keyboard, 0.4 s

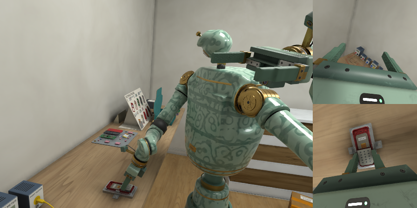R -97 568 806, -40 91 8, 23 1 97, 40. L 144 14 380, -94 7 -34, -34 -16 93, 110. Base. Camera 608, 2 24 97, 100 -6 0

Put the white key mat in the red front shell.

R> f5 x3
